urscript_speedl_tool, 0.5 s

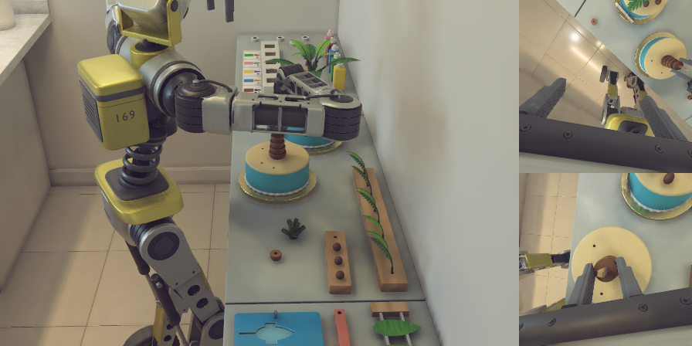R 41 818 1521, -15 88 44, 95 0 32, 32. L -117 566 1732, 0 100 0, 48 0 -87, 110. Base. Camera 1001, -1 54 84, 100 1 0

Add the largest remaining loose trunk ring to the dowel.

speedl(in_tool([-0.006, 0.000, 0.013, 0.00, 0.00, 0.00]), a=5) # right
rq_move(150) # right
speedl(in_tool([0.000, 0.000, 0.000, 0.00, 0.00, 0.00]), a=5) # left
rq_move(0) # left
set_base([0.000, 0.000, 0.000])
